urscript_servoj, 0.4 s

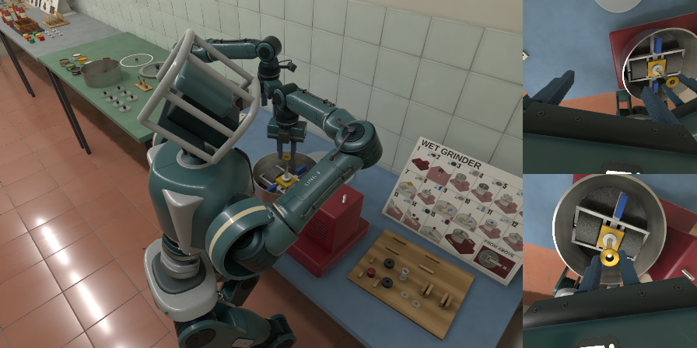R joints 118 0 -94 94 118 -84 47, 331 94 278, 0 0 -100, 71 -70 0, 29. L joints 142 56 -114 113 124 -99 43, 360 249 353, -1 0 -100, -18 -98 0, 110. Torso joints 327. Base. Camera -136 -656 952, 34 68 -65, 88 -47 -4
servoj([2.0560, -0.0074, -1.6366, 1.6436, 2.0509, -1.4730, 0.8191]) # right
rq_move(188) # right
servoj([2.4789, 0.9768, -1.9848, 1.9725, 2.1558, -1.7274, 0.7561]) # left
rq_move(0) # left
set_torso([0.327])
set_base([0.000, 0.000, 0.0000])

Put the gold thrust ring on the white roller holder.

servoj([2.0387, -0.0095, -1.6515, 1.6554, 2.0307, -1.4539, 0.8261]) # right
rq_move(253) # right
set_base([0.000, 0.000, 0.0001])
